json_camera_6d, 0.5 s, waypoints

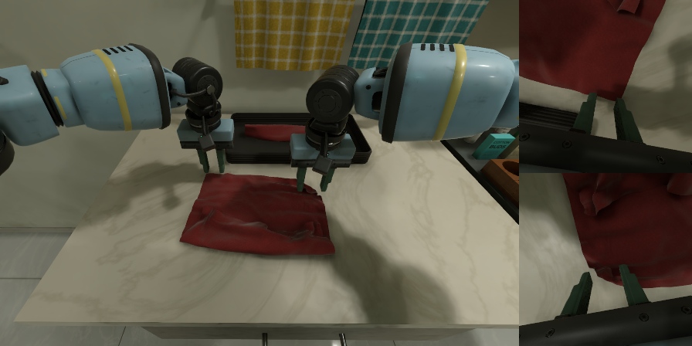R 116 26 490, 0 72 70, -100 0 1, 41. L -112 -15 546, 0 72 70, -100 0 1, 27. Base. Head 0 45. Camera 1203, 0 -71 -71
{"right": {"position": [0.116, 0.026, 0.490], "rotation": [-0.006, 0.699, -0.715, -1.000, -0.004, 0.005], "gripper": 0.041}, "left": {"position": [-0.112, -0.015, 0.546], "rotation": [-0.006, 0.697, -0.717, -1.000, -0.002, 0.006], "gripper": 0.027}, "base": [0.000, 0.000, 0.000], "head": [0.001, 0.784]}

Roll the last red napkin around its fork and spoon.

{"right": {"position": [0.118, 0.041, 0.502], "rotation": [-0.006, 0.699, -0.715, -1.000, -0.004, 0.005], "gripper": 0.041}, "left": {"position": [-0.112, -0.003, 0.558], "rotation": [-0.006, 0.698, -0.716, -1.000, -0.002, 0.006], "gripper": 0.027}, "base": [0.000, 0.000, 0.000], "head": [0.001, 0.784]}
